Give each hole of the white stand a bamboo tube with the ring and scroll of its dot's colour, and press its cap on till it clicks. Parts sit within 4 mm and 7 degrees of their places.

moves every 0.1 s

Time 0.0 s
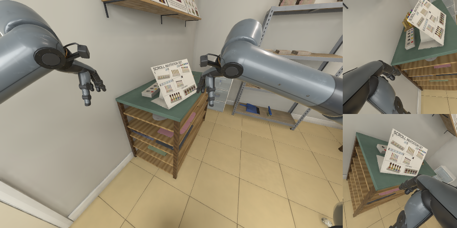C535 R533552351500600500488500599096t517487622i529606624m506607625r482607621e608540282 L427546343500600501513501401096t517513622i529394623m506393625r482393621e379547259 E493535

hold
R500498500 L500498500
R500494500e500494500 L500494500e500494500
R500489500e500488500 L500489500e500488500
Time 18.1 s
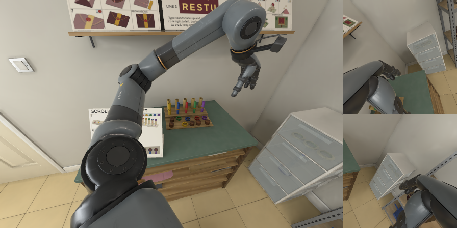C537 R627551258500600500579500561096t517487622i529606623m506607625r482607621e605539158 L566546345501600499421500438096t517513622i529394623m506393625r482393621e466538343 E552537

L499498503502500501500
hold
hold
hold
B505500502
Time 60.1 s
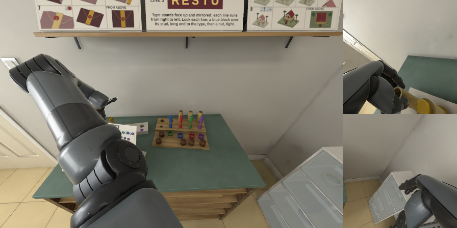C537 R627551258500600500579500561096t517487622i529606623m506607625r482607621e606539158 L379627396497600499588502452021t517471623i525437624m506431624r486457557e421526315 E552537

hold
hold
hold
hold
hold
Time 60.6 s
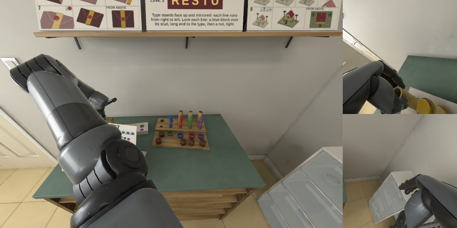C537 R627551258500600500579500561096t517487622i529606623m506607625r482607621e606539159 L379627396497600499588502452021t517471623i525437624m506431624r486457557e421526315 E552537

L501500501
hold
hold
hold
L500501500t501490497i500504499m500507498
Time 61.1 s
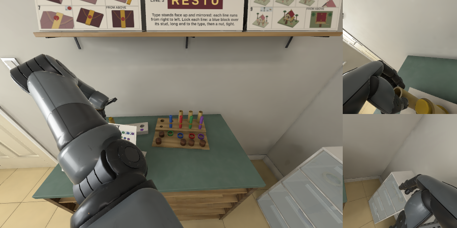C537 R627551258500600500579500561096t517487622i529606623m506607625r482607621e606539158 L380627396497600499588502452021t517471623i525437624m506431624r486457557e421526315 E552537

L500502500t500499500i500501500m500501500
Lt500501500i500499500m500499500
Lt500501500i500498500m500498500
Lt500501500i500497500m500498500
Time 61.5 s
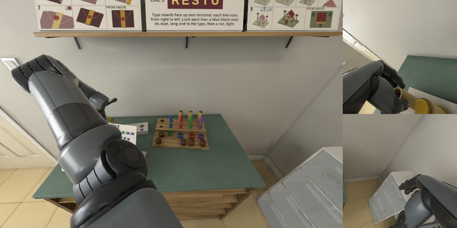C537 R627551258500600500579500561096t517487622i529606623m506607625r482607621e606539158 L380628396497600499588502452025t517474623i525435624m506429625r486457557e421527315 E552537

Lt500502500i500497500m500497500
Lt500506500i501493500m500495500r500501504
L500498500i501493500r500502506
L500488500m500499500r500502507e495496492
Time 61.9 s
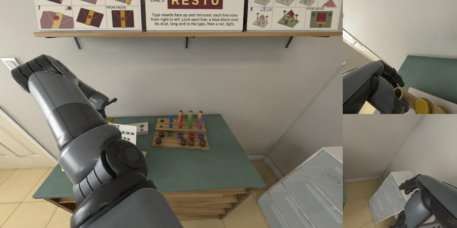C537 R627551258500600500579500561096t517487622i529606623m506607625r482607621e606539158 L380627396497600499588502452035t517478623i526429625m506425625r487459560e421526315 E552537

L502475499t500503500i500497500r500501505
L508464498t500507500i501493500m500495500r500500504
L518460497m500495500
L534472497r500500502
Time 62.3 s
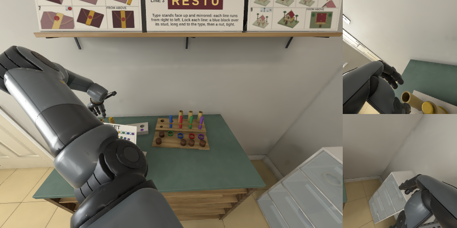C537 R627551258500600500579500561096t517487622i529606623m506607625r482607621e606539158 L384614396497600499588502452046t517484623i526422625m506421625r487460566e419521308 E552537

L548490497
L554504497499499499500
L554510496e503500504
L554512496e502503506
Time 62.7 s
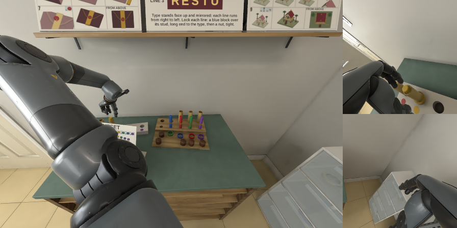C537 R627551258500600500579500561096t517487622i529606623m506607625r482607621e605539158 L405613394498600499588502453049t517486623i527420624m506420625r487460567e420517307 E552537

L554510495e503505509
L553510495500499500500
L554511496
L554511496
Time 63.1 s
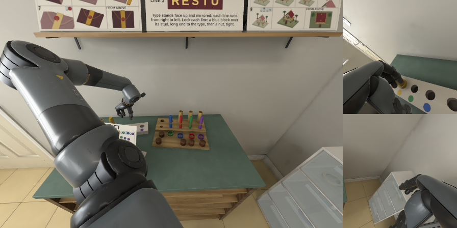C537 R627551258500600500579500561096t517487622i529606623m506607625r482607621e606539159 L429617392498600500589502454049t517486623i527420624m506420625r487460567e422520312 E552537

L553511496500500499500
L553511496
L553511495
L554510495500499500500
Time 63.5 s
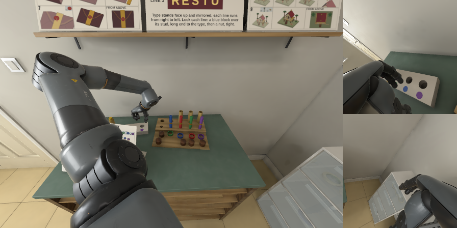C537 R627551258500600500579500561096t517487622i529606623m506607625r482607621e606539158 L453622390499600500589501454049t517486623i527420624m506420625r487460567e426527321 E552537

L554510495
L553511496
L553511496
L554511496500499499500
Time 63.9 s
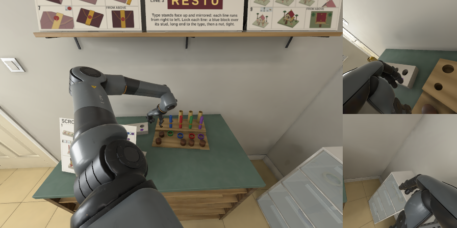C537 R627551258500600500579500561096t517487622i529606623m506607625r482607621e606539158 L477626388499600500589501455049t517486623i527420624m506420625r487460567e434538332 E552537

L553510495
L553510495e532525519
L553511495e536524517
L554510496501500500500e540524515
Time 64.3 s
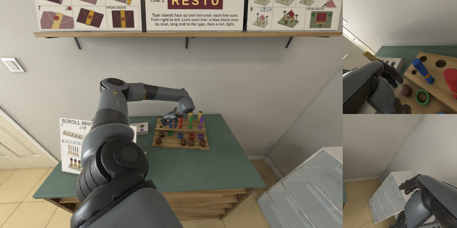C537 R627551258500600500579500561096t517487622i529606623m506607625r482607621e606539158 L500630386499600499590500456049t517486623i527420624m506420625r487460567e448550340 E552537

L554510496e541522512
L554510495501500499500e544520508
L552511495
L549511496
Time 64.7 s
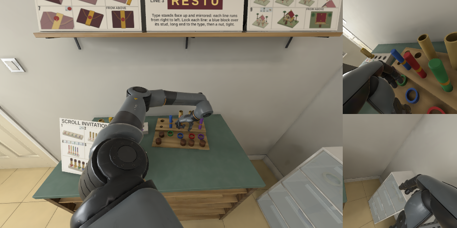C537 R627551258500600500579500561096t517487622i529606623m506607625r482607621e605539158 L524635384499600500590501456049t517486623i527420624m506420625r487460567e468559344 E552537

L544513496
L528516497500499499500
L511516499
L501511500
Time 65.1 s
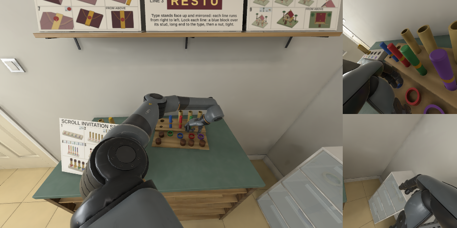C537 R627552258500600500579500561096t517487622i529606623m506607625r482607621e605539158 L537642382500600500590500457049t517486623i527420624m506420625r487460567e481565343 E552537

hold
hold
hold
L500506503
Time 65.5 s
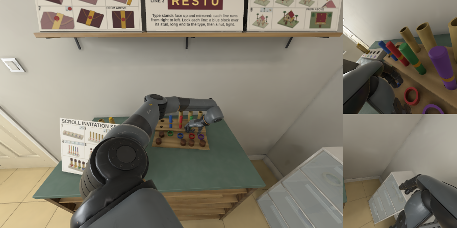C537 R627551258500600500579500561096t517487622i529606623m506607625r482607621e606539158 L537643382500600500590500457049t517486623i527420624m506420625r487460567e481566343 E552537

L499514506
L499519506
L499519504
L499516502
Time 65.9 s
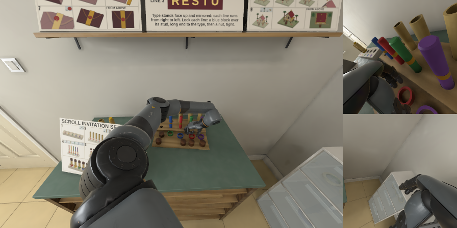C537 R627551258500600500579500561096t517487622i529606623m506607625r482607621e605539158 L537650385500600500590500457049t517486623i527420624m506420625r487460567e483569342 E552537

L500512500t500496500i500503500m500503500
L500507500501500500500t500490500i499508500m500509500
L500503500t500498500i500502500m500503500
L500501500t501490499i500504500m500504499r500500499
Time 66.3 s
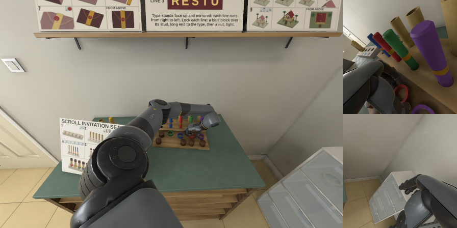C537 R627551258500600500579500561096t517487622i529606623m506607625r482607621e605539158 L537654385500600501590500457039t517481624i526425625m506425625r487460567e484571342 E552537

Lt502478495i499509498m500509497r500500497
Lt503466490i499516497m500515495
Lt503468489i499516496m500516494r500500497
Lt503468489i499517496m500519494r500500497
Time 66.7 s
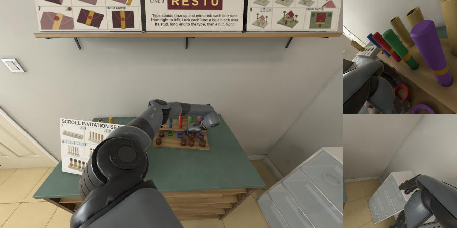C537 R627551258500600500579500561096t517487622i529606623m506607625r482607621e605539158 L537654385500600501590500457035t517477623i526426624m506425624r487460564e484571342 E552537

Lt502475492i499514497m500516495r500500497
Lt502478494i499512498m500514496r500500497
L499501499r500500497
hold
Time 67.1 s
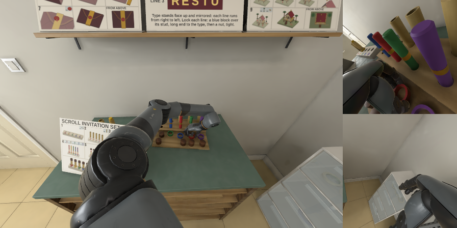C537 R627551258500600500579500561096t517487622i529606623m506607625r482607621e605539158 L537654385500600501590500457035t517477623i526427625m506425624r487460560e484571342 E552537

Lt502476493i499513497r500499498
Lt503472492i499514497m500516496r500499498
Lt503469490i499516496m500517495
L498495500t503467489i499517496m500518494r500499499
L494486500t503468489
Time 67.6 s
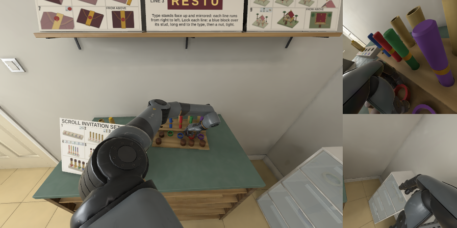C537 R627551258500600500579500561096t517487622i529606623m506607625r482607621e605539158 L536653385500600501590500457034t516477623i526427624m506425624r487458557e484571342 E552537

L482481502499501500500t503474492i499513497m500515495r500499499
L466483503499501501500t503478494i499510498m500513496r500499499
L454486503499501501500t503477494i499511498
L450487503498501501500t503474492i499513497m500515495
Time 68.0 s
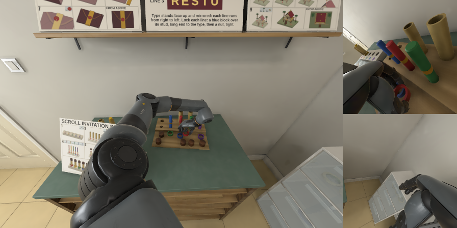C537 R627551258500600500579500561096t517487622i529606623m506607625r482607621e605539158 L523646386499600500590500456035t516478623i526427625m506425624r486457556e470564344 E552537

L449487504498501501500t504471491i499514497m500516495
L450487504498501501500t504470490i499515496m500517495
L450487503498501501500
L450487503498501501500
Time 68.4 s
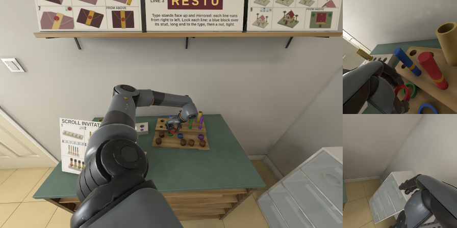C537 R627551258500600500579500561096t517487622i529606623m506607625r482607621e605539158 L501640387498600498589500454034t517477623i526427624m506426625r486457556e452554342 E552537

L450487504498501501500
L450487504498501501500
L450487503498501501500
L450486503498502501500
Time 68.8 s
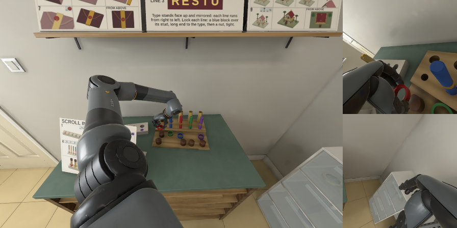C537 R627551258500600500579500561096t517487622i529606623m506607625r482607621e606539158 L478635389497600495588500452034t517477623i526427624m506426625r486457556e438543335 E552537

L450486504
L450487504498501501500t503471491i499514497m500515495
L450487503
L450487503499501501500t503474492i499512497m500514495
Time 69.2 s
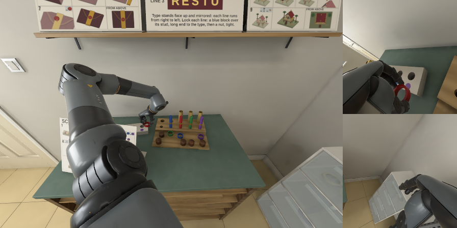C537 R627551258500600500579500561096t517487622i529606623m506607625r482607621e606539158 L456629391496600493587500450035t516477623i526427624m506426625r486457556e429533326 E552537

L450486504499501501500t503480495i499509498m500511497
L450486504498501501500
L450486504498501501500t502480495
L450487503499501501500
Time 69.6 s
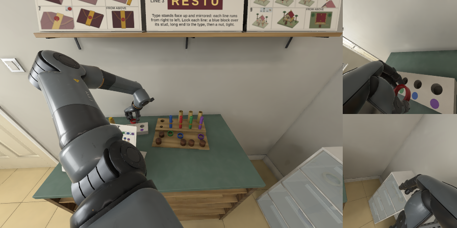C537 R627551258500600500579500561096t517487622i529606623m506607625r482607621e606539158 L434623392494599490586500449035t517478623i526427624m506426625r486457556e425524318 E552537

L450487503499502501500t502479494i499510498e493490484
L450487504t502477494i499511498m500512497
L451487504499501501500t502475493i499512498m500513496
L450487503498501501500t502476494i499511498
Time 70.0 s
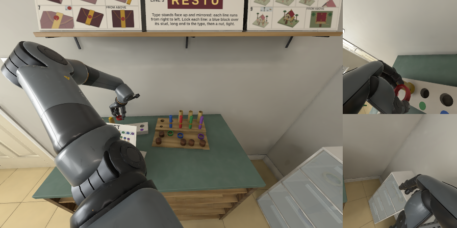C537 R627551258500600500579500561096t517487622i529606623m506607625r482607621e606539159 L412617394492599489585501447035t517478623i526427625m506426625r486457556e423520313 E552537

L450487503
L450487504499502501500t502477494
L452488504499502501500
L455490503499501501500t502476493
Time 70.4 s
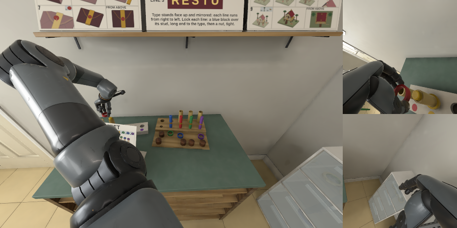C537 R627551258500600500579500561096t517487622i529606623m506607625r482607621e606539159 L390612395491599486583500445035t517478623i526427625m506426625r486457556e422520311 E552537

L465498502t502477494
L481508501
L494512501t503475492i499512497
L499509500t502478494i499510498m500512496
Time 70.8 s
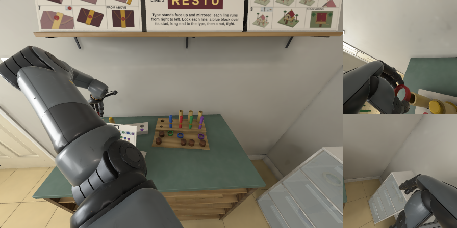C537 R627551258500600500579500561096t517487622i529606623m506607625r482607621e606539158 L380614396491599486583500445035t517478623i526427625m506426625r486457556e421522313 E552537

hold
hold
hold
L500500500
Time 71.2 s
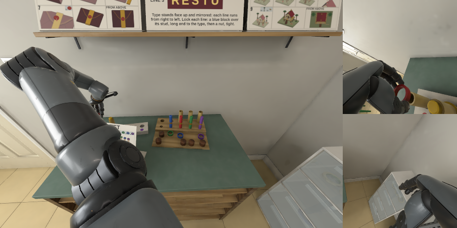C537 R627551258500600500579500561096t517487622i529606623m506607625r482607621e606539159 L380615396490599486583500445035t517478623i526427625m506426625r486457556e421523313 E552537

L501502501499501500500
L502509502496501503500
L503516504492500506500
L504517505488500508500
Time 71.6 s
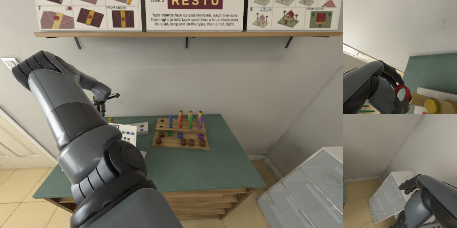C537 R627551258500600500579500561096t517487622i529606623m506607625r482607621e606539159 L380619397486597480583500444035t517478623i526427625m506426625r486457556e423526317 E552537

L503513505487500508500
L502508503492500505500t503475493i499511497m500513496
L500504500t503477494i499511498
L498502497500500501500
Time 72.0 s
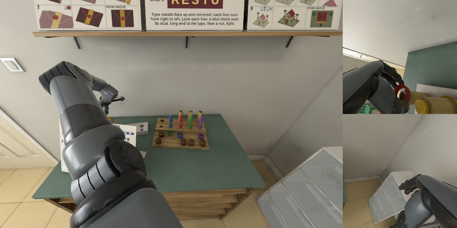C537 R627551258500600500579500561096t517487622i529606623m506607625r482607621e605539158 L381623397479592468583500444035t517478623i526427624m506426625r486457556e425532322 E552537

L497501495501500500500
L496500494506500496500
L495499493512500492500
L496500494515500490500t502476493
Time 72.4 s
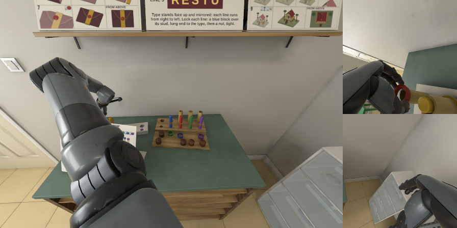C537 R627551258500600500579500561096t517487622i529606623m506607625r482607621e605539158 L379623395484596477583500444035t517478623i526427625m506426625r486457556e424528319 E552537

L498502496515500490500t503472492i499513497m500514496
L499504497515500490500t502474492
L499504499514500491500t502477494i499511498m500512497e491495487
L499503500508500495500t502475493i499512497m500514496
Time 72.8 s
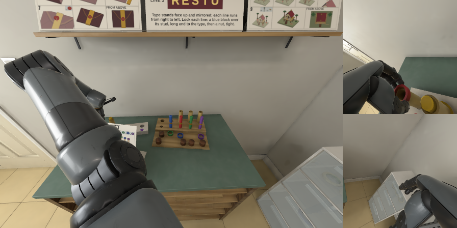C537 R627551258500600500579500561096t517487622i529606623m506607625r482607621e605539159 L379625395498600499583501444035t517478623i526427625m506426625r486457556e421524313 E552537

L500501500503500498500t503476493i499511497m500513496
Lt502478494m500512496
Li499510498
hold
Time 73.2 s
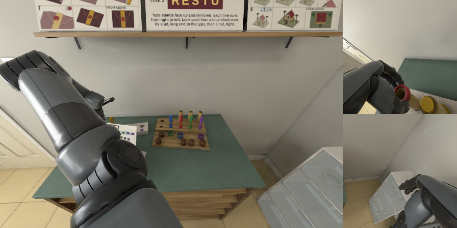C537 R627551258500600500579500561096t517487622i529606623m506607625r482607621e606539158 L379625395500600501583501444035t517478623i526427624m506426625r486457556e420524312 E552537

Lt503477494
L500506499
L500518499
L500528500
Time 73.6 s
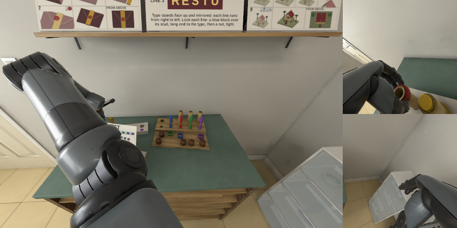C537 R627551258500600500579500561096t517487622i529606623m506607625r482607621e606539159 L379629395500600501583500444035t517478623i526427624m506426625r486457556e421525314 E552537

L500534501
L499532501t501488497i500506499m500506498
L499525500t499500500i500501500m500501500
L499515499t500501500i500499500m500499500
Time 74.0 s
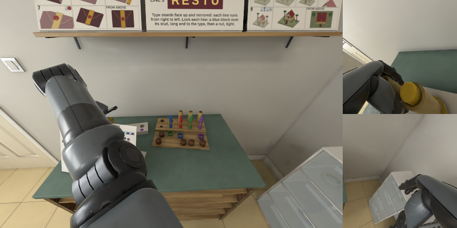C537 R627551258500600500579500561096t517487622i529606623m506607625r482607621e606539158 L379642395501600501583500444036t517479623i526427624m506425624r486457556e423533321 E552537

L499506499t500501500i500498500m500498500
Lt501501500i500497500m500498500
Lt500502500i500497500m500497500
Lt500506500i500496500m500496500r500501504
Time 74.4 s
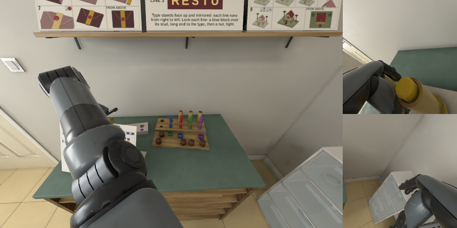C537 R627551258500600500579500561096t517487622i529606623m506607625r482607621e606539158 L379644395500600501583500444041t517481624i526424625m506423625r486457556e423534322 E552537

Lt500504500i500498500m500498500r500503506
Lm500501500r500502507
Lm500501500r500501506
L501498500r500500505
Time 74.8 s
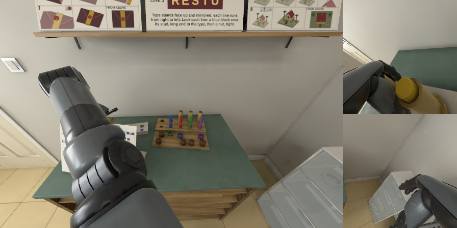C537 R627551258500600500579500561096t517487622i529606623m506607625r482607621e606539158 L379644395500600501583500444047t517485624i526422625m506421625r487460563e423534322 E552537

L501488500
L500475500
L500461500
L501452499
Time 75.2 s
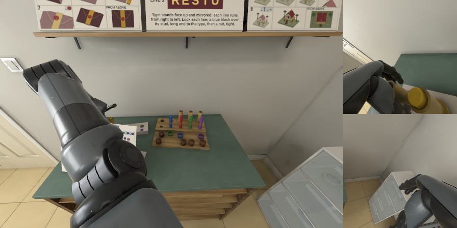C537 R627551258500600500579500561096t517487622i529606623m506607625r482607621e606539158 L379634395500600501583501444047t517485624i526422625m506421625r487460566e422528317 E552537

L500447499
L503448499t500497500i500503500m500503500
L516458501t500495500i500505500m500505500e497482479
L531470502499499499500m500505500
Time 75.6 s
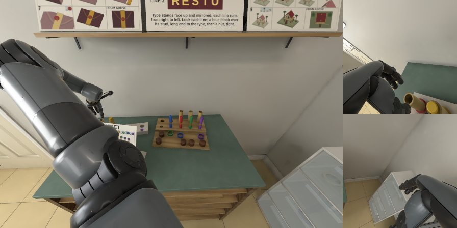C537 R627551258500600500579500561096t517487622i529606623m506607625r482607621e606539159 L382612395500600502583501444042t517483624i526424625m506424625r487460566e420518307 E552537

L544485503t500496500i500505500m500505500
L552496503499499500500t500496500i500505500m500505500
L555502503t500496500
L554502503i500501500
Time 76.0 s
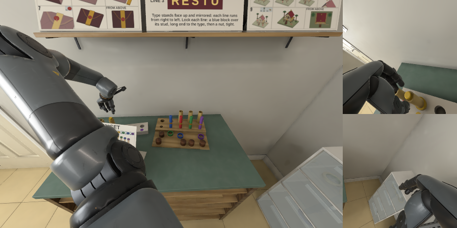C537 R627551258500600500579500561096t517487622i529606623m506607625r482607621e605539158 L403608396500600501584501445032t517478624i526430625m506430625r487460566e423513306 E552537

L553502503500499500500t501490498i500505499m500505498r500500498
L554502503t500499500i500501500m500501500r500500501e503506510
L554502503499499500500i500499500m500499500r500500501e501509511
L554501503i500498501r500500501
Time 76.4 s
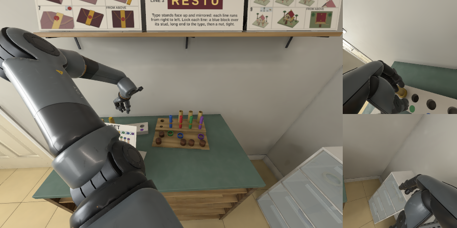C537 R627551258500600500579500561096t517487622i529606623m506607625r482607621e606539159 L427609398500600501585501447026t517474623i525432624m506432624r487460567e425515310 E552537

L554502503500499500500
L554502502500499500500
L553501503
L553501503500499500500
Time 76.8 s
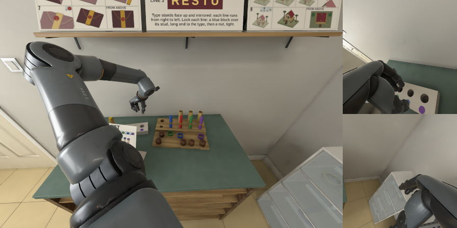C537 R627551258500600500579500561096t517487622i529606623m506607625r482607621e605539158 L451609399500600501585501448029t517476624i526431625m506430624r487460567e427522318 E552537

L554502503
L554502503500499500500
L554502503
L554502503500499500500
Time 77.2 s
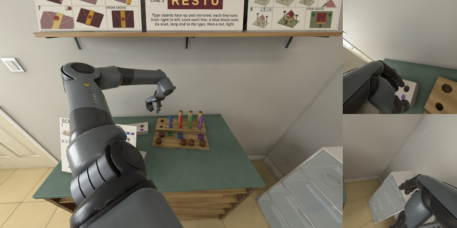C537 R627551258500600500579500561096t517487622i529606623m506607625r482607621e606539158 L474609400500600501586501449029t517476624i526431625m506430624r487460567e432535330 E552537

L553502502
L553502502500499500500e532530522
L554501503e538525520
L554501503
